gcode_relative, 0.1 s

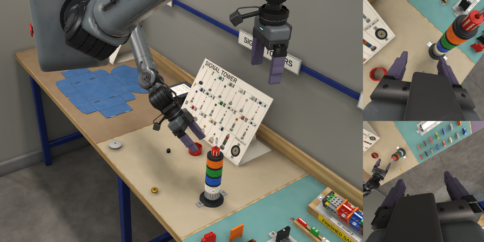R 446 -295 644, 0 0 -100, 0 -100 0, 94. L 405 57 178, 55 -40 -73, -59 -81 0, 72. Base. Camera -47 -1212 1160, 24 80 -55, 96 -27 3

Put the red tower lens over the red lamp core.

T2 G91 G1 X6.7 Y19.1 Z-12.9
